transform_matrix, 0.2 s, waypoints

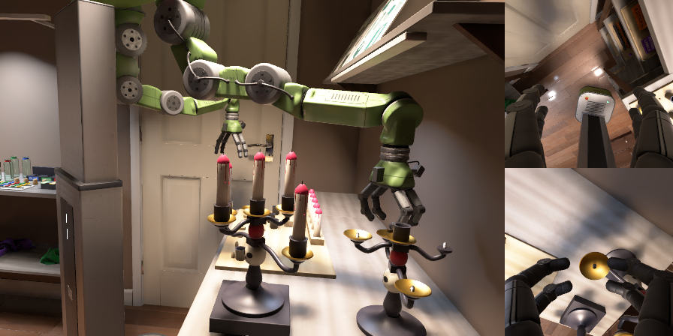R 329 -701 968, 0 0 -100, -26 -97 0, 48, tips 19 -32 132, 18 32 131, -18 32 131, -18 -32 131. L 546 180 1011, 0 0 -100, 17 -99 0, 126, tips 18 74 147, 18 -74 147, -18 -74 147, -18 74 147. Base. Camera -405 -1074 1217, 64 75 -17, 76 -65 4
right matrix: 0.966 -0.258 0.003 0.329 -0.258 -0.966 -0.003 -0.701 0.004 0.002 -1.000 0.968; gripper: 0.048; thumb: 0.019 -0.032 0.132; index: 0.018 0.032 0.131; middle: -0.018 0.032 0.131; ring: -0.018 -0.032 0.131
left matrix: 0.985 0.172 -0.001 0.546 0.172 -0.985 0.003 0.180 0.000 -0.003 -1.000 1.011; gripper: 0.126; thumb: 0.018 0.074 0.147; index: 0.018 -0.074 0.147; middle: -0.018 -0.074 0.147; ring: -0.018 0.074 0.147
base: 0.000 0.000 0.000

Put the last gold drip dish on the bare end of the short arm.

right matrix: 0.964 -0.264 0.002 0.369 -0.264 -0.964 0.005 -0.615 0.000 -0.005 -1.000 0.967
left matrix: 0.985 0.172 -0.003 0.547 0.172 -0.985 -0.003 0.181 -0.004 0.003 -1.000 1.011
